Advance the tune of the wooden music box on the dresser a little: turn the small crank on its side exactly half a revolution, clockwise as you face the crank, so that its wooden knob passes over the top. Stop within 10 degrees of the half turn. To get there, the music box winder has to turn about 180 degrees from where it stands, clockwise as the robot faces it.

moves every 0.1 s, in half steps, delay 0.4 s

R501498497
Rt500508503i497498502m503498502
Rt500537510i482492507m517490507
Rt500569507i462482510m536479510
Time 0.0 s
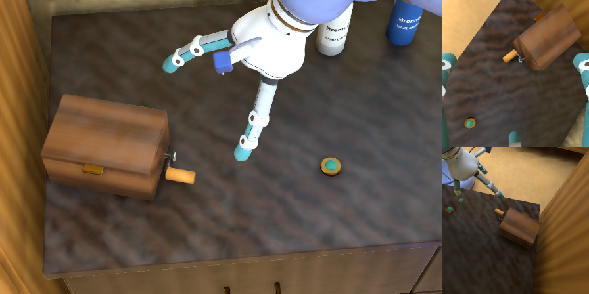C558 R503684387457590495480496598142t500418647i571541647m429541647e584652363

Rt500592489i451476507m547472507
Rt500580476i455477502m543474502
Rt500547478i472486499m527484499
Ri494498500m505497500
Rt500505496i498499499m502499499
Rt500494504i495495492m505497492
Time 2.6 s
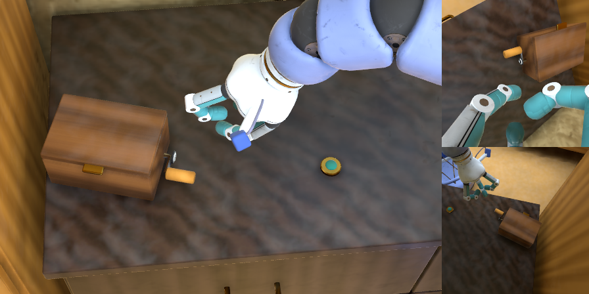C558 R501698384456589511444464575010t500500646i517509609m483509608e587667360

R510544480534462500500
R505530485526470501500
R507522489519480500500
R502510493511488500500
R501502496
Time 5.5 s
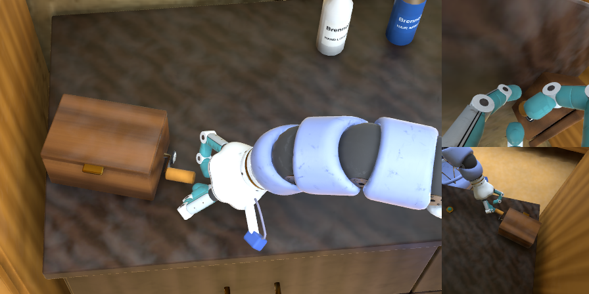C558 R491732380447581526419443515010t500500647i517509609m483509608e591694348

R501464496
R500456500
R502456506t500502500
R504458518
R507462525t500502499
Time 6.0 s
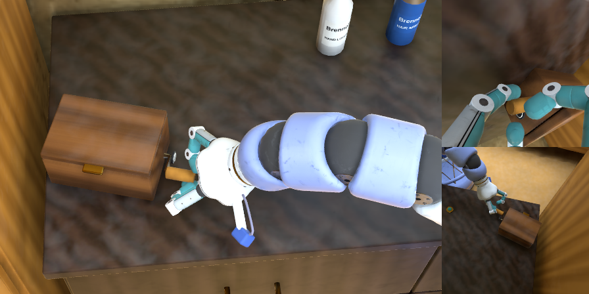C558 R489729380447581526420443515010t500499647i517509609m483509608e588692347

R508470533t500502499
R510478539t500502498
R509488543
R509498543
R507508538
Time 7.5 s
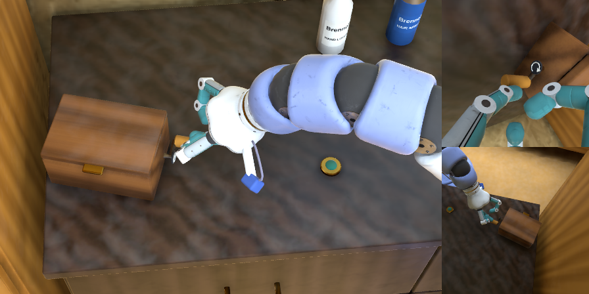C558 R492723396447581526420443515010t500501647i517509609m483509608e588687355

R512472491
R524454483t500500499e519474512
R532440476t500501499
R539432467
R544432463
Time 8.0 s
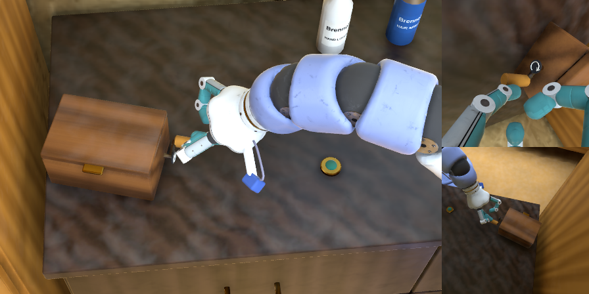C558 R493721396447581526420442515010t500499648i517509609m483509608e589686356

R537444467
R529456475
R516474486
hold
R501494496
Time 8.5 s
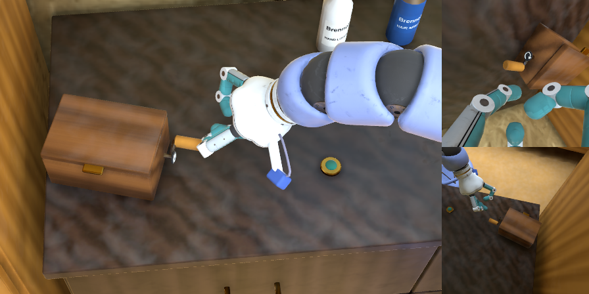C558 R501707390447580527420442515009t500500647i517509609m483509608e598679359

hold
hold
Rt500496502i500501504m499501505
Rt500476508i508505521m492505522
Rt500449508i529517537m471517537
Rt500431500i543525534m457525534
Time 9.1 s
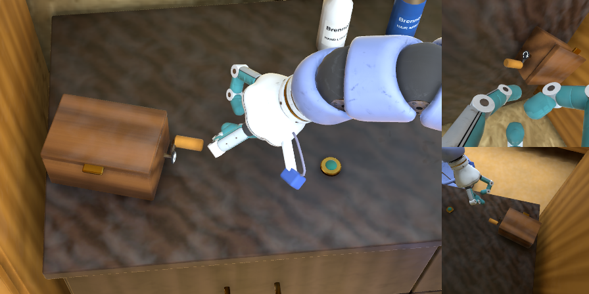C558 R503705388447581526420442515009t500500647i517509609m483509608e599677361

Rt500447495i546526517m454526517
Rt500465492i530517503m470517503
Rt500484494i515508498m485509498
Rt500492497i505503499m495503499
hold
hold
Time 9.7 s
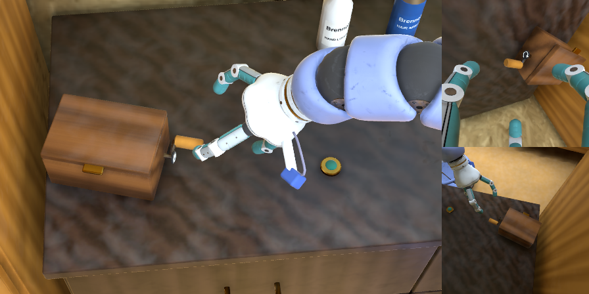C558 R503705388447581526420442515126t500429651i562536648m438536648e599677361

hold
hold
hold
hold
hold
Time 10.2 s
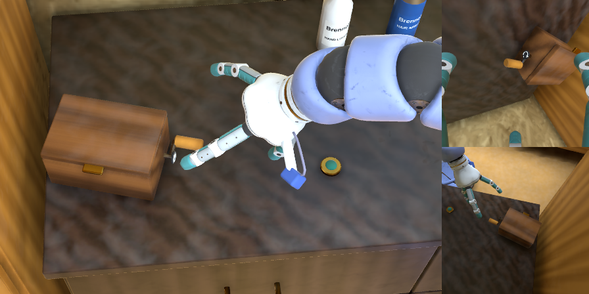C558 R503705388447581526420442515142t500418647i571541647m429541646e599677361

hold
hold
hold
hold
hold
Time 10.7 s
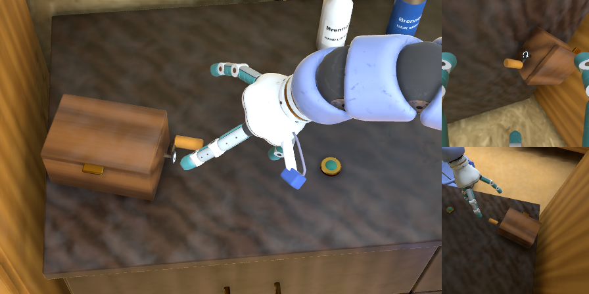C558 R503704388447581526420442515142t500418647i571541647m429541647e599677361

done
